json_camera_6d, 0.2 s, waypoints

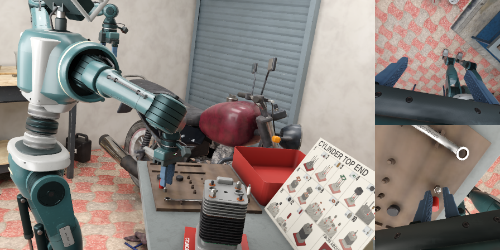R -71 192 1358, -12 96 26, -61 13 -78, 21. L -359 -299 1807, -11 96 26, 56 28 -78, 110. Base. Camera 592, 12 -96 -26
{"right": {"position": [-0.071, 0.192, 1.358], "rotation": [0.783, 0.247, -0.571, -0.611, 0.134, -0.780], "gripper": 0.021}, "left": {"position": [-0.359, -0.299, 1.807], "rotation": [0.819, -0.056, 0.571, 0.562, 0.277, -0.779], "gripper": 0.110}, "base": [0.000, 0.000, 0.000]}

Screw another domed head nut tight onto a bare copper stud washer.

{"right": {"position": [-0.074, 0.205, 1.361], "rotation": [0.791, 0.243, -0.561, -0.601, 0.139, -0.787], "gripper": 0.020}, "left": {"position": [-0.358, -0.299, 1.806], "rotation": [0.819, -0.056, 0.571, 0.562, 0.277, -0.779], "gripper": 0.110}, "base": [0.000, 0.000, 0.000]}
